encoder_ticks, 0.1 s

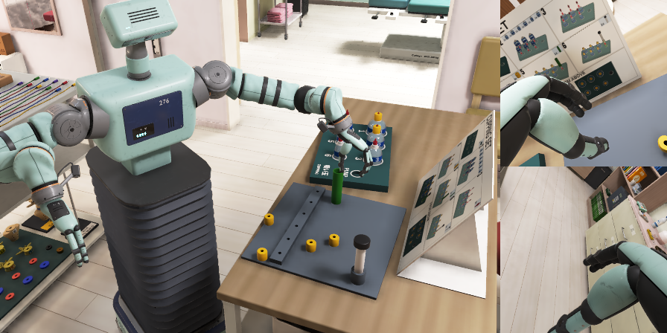R joints 13 87 11 127 100 -91 68, 429 -365 231, 0 0 -100, 100 0 0, 81, tips 13 -10 103, 18 89 104, 3 90 105. L joints 50 62 -19 102 87 -116 114, 566 348 209, 8 -24 -97, -76 -65 9, 39, tips 13 -13 105, 20 -65 105, 5 -65 105. Torso joints 240. Base. Camera 1306 -507 925, -69 48 -53, 59 81 -3
2200,3033,2168,3490,3184,1008,2824,81,13,-10,103,18,89,104,3,90,105,2618,2759,1828,3204,3038,724,3347,39,13,-13,105,20,-65,105,5,-65,105,240,0,0,2048

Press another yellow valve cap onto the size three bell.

2199,3034,2172,3490,3187,1007,2824,81,13,-10,103,18,89,104,3,90,105,2678,2682,1828,3224,3071,576,3298,39,13,-13,105,20,-65,105,5,-66,105,239,0,0,2048
